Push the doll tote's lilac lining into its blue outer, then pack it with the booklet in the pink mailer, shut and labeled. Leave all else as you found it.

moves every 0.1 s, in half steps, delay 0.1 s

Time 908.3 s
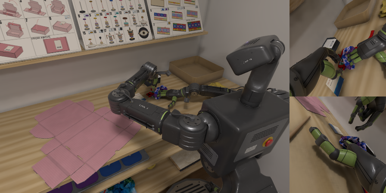C535 R542690500474595516410470532095t620535537i526639601m504650606r482644597l476537555e652651471 L518656500502600508482509402026t515474624i523432625m506432625r490460566l478461560e476616405

hold
L497502500500502500500t500497500i500501500m500501500
L494510500503504500500t501489498i500505499m500505499r500500498l500500498
L489520499504508499500t500496499i500502499m500502499r499500500l501500500
L484526500504510499500t501490497i499506499m500506498r500500498l501500498
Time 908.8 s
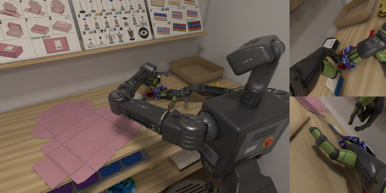C535 R542690500474595516410470532095t620535537i526639601m504650606r482644597l476537555e652651471 L517658500502600509479510403017t516467623i523435625m506435625r490460565l478461559e476618404

L483530501504510499500t499505501i500499501m500499501r500500501l500500501
L483532501504510499500
L487528500504508499500l500500501
L492524499504506499500t500503501e496508493
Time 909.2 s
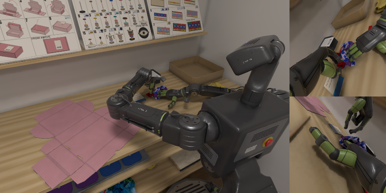C535 R542690500474595516410470532095t620535537i526639601m504650606r482644597l476537555e652651471 L514665500503599512473512405018t515469624i523436625m506436625r490460565l478461559e475621402

L499522498e500504500
L502518499e503508503
L503518500
L500518500
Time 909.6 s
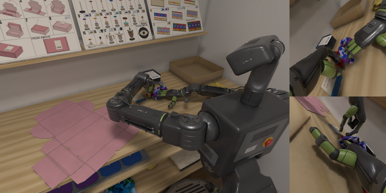C535 R542690500474595516410470532095t620535537i526639601m504650606r482644597l476537555e652651471 L513670500504599513470514406022t515472624i523435625m506435625r490460566l479461560e475623401

L502518499
L502516499
L502510499
L502506499
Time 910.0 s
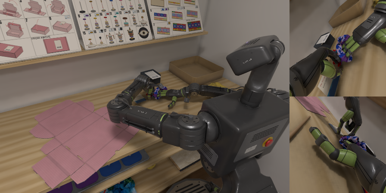C535 R542690500474595516410470532095t620535537i526639601m504650606r482644597l476537555e652651471 L513674501504599513470514406022t515472625i523435625m506435625r490460566l479461560e475625401

hold
hold
hold
L501500502498500501500
L501502502494500502500
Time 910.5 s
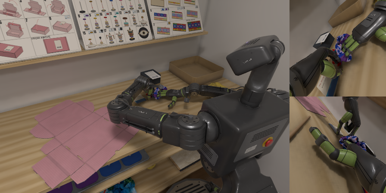C535 R542690500474595516410470532095t620535537i526639601m504650606r482644597l476537555e652651471 L513675501504599514470514406022t515472625i523435625m506435625r490460566l479461560e475626401

L503504500491500502500
L501506502490500503500
L501506502493500504500
L503502500494500502500
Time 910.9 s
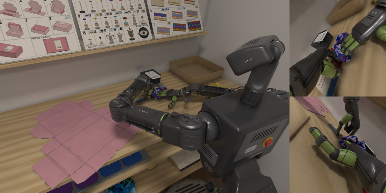C535 R542690500474595516410470532095t620535537i526639601m504650606r482644597l476537555e652651471 L513677501502600507470507405022t515472625i523435625m506435625r490460566l479461560e477625405

L502500499
hold
hold
Lt500494500i500505500m500505500
hold
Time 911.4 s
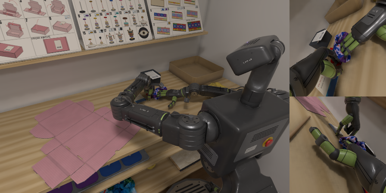C535 R542690500474595516410470532095t620535537i526639601m504650606r482644597l476537555e652651471 L513677501502600505470505405022t515472624i523435625m506435625r490460566l479461560e478625405

Lt500494500i500506500m500505500
Lt500495500i500506500m500505500
Lt500495500i500506500m500505500
Lt500494500i500506500m500505500
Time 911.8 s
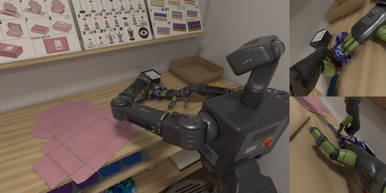C535 R542690500474595516410470532095t620535537i526639601m504650606r482644597l476537555e652651471 L513677501502600505470505405009t515466625i523442626m506441625r490460566l479461560e478625405

Lt500494500i500506500m500506500
Lt500494499i500507499m500506499
L500500500t500492499i500507498m500506499
Lm500506499
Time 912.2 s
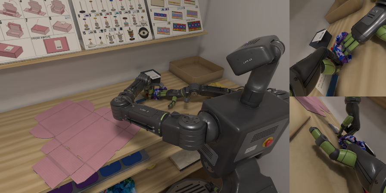C535 R542690500474595516410470532095t620535537i526639601m504650606r482644597l476537555e652651471 L513677501502600505470505405000t515461625i524449626m507447626r490460566l479461560e478625405

Lt500497499i499502500m500502499
Lt502480492i497508497m499510495r500500499l500500499
Lt504465482i494516493m497517490r500500497l501500497
Lt506456472i493520489m497523485
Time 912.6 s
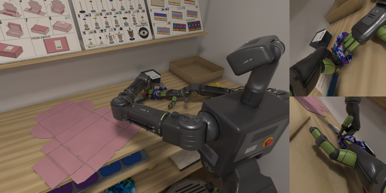C535 R542690500474595516410470532095t620535537i526639601m504650606r482644597l476537555e652651471 L513677501502600505470505405000t515459625i523453625m507448626r490460566l479461559e478625405

Lr500500497l501499497
Lr500500497
L502500499t508460474l500500498
Lt508460475r500500497l500500498
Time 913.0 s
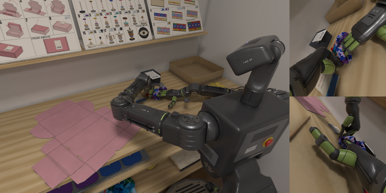C535 R542690500474595516410470532095t620535537i526639601m504650606r482644597l476537555e652651471 L513677501502600505470505405000t513455623i523456624m506448626r490460561l479460555e478625405

L500500500l500500498
Lr500499497l500499498
L502500499l500499498
L502500499l500499498
Lr500499499
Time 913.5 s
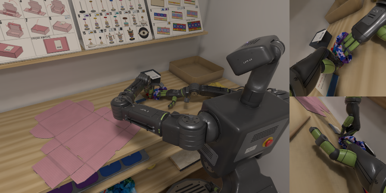C535 R542690500474595516410470532095t620535537i526639601m504650606r482644597l476537555e652651471 L513677502502600505470505405000t514452623i523454624m505449626r490459557l478459552e478625406

Ll500499499
Lr499499499
Lr499499499
Lr500498499
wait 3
L502502499
L503504495
L505504491t507463476
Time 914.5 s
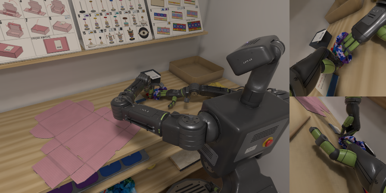C535 R542690500474595516410470532095t620535537i526639601m504650606r482644597l476537555e652651471 L514677502501600505470505405000t514452623i523454624m505449626r490457556l478458551e478625406

L508504485
L510506481
L510506481
L510506481
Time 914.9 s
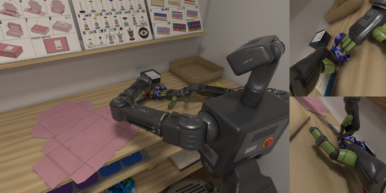C535 R542690500474595516410470532095t620535537i526639601m504650606r482644597l476537555e652651471 L515677499501600506470506405000t514452623i523454624m505449626r490457556l478458551e477625404

L510506481
L511506483
L513506481
L513506481
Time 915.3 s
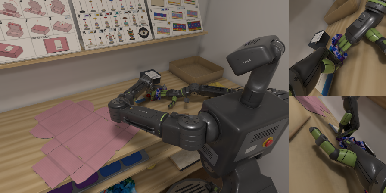C535 R542690500474595516410470532095t620535537i526639601m504650606r482644597l476537555e652651471 L518677496501600506470506405000t514452623i523454624m505449626r490457556l478458551e476625402

L514506483
L514506483
L514506483
L513506484
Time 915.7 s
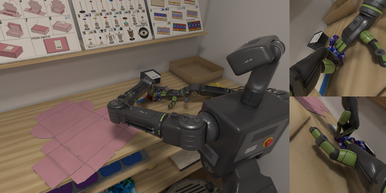C535 R542690500474595516410470532095t620535537i526639601m504650606r482644597l476537555e652651471 L520677493501600506470506405000t514452623i523454624m505449626r490457556l478458551e475625401

L510506487
L507506489
hold
L503506495
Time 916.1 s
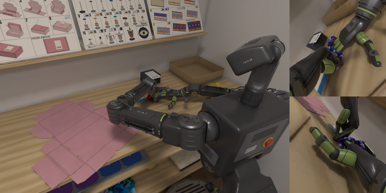C535 R542690500474595516410470532095t620535537i526639601m504650606r482644597l476537555e652651471 L522677491501600506470506405000t514452623i523454624m505449626r490457556l478458551e474626400

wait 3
L502502496t507465476i493517490m499521486
L500498497t503483492i499501499m500505496r499501502l500501501
L499492496t500526505i504472505m502471503r500501503l501501503
L497484497t500550503i502449502m501452501r500502508l501503506
L496478498t499563499i500449499m501449499r500501505l501502507e497484500
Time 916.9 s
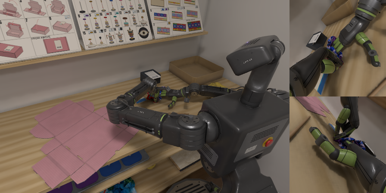C535 R542690500474595516410470532095t620535537i526639601m504650606r482644597l476537555e652651471 L521677491502600505470505405009t514461625i526439628m506434628r490458558l478459553e474625400

L500474500t501540496i497467496m500461495
L503472503i497479494m500472493r500500502l500500502
L502470506i497483494m500478494l500500501
Ri508498503 L502466509i497485494m501481494r500500502
